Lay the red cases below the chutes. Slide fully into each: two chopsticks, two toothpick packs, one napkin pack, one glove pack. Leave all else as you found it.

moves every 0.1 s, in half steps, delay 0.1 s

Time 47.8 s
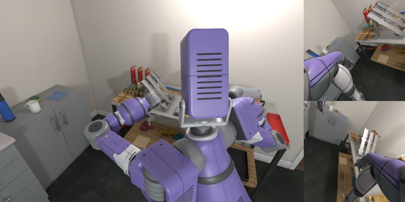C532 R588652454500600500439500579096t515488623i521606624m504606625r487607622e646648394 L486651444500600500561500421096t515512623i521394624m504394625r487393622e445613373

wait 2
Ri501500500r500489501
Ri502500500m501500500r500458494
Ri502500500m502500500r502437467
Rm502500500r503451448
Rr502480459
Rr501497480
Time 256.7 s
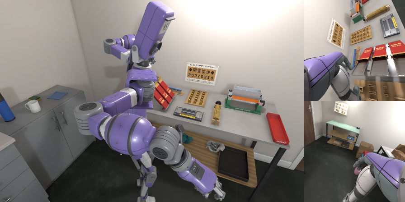C532 R539623326515597521582499442088t515495624i524598626m506598625r490540566e445584364 L490625617469594514406472482032t515486608i515421609m506456574r490460566e420573569

hold
hold
hold
hold
hold
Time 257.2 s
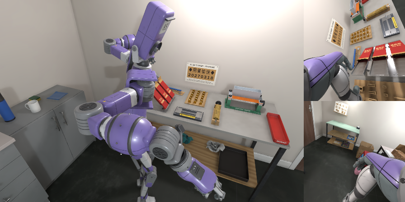C532 R539623326515597521582499442088t515495624i524598626m506598625r490540566e445584364 L490625617469594514406471482032t515486608i515421609m506456574r490460566e420573569

hold
hold
hold
hold
hold
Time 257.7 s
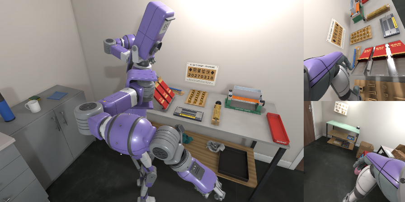C532 R539623326515597521582499442088t515495624i524598626m506598625r490540566e445584364 L490625617469594514406471482032t515486608i515421609m506456574r490460566e420573569

done
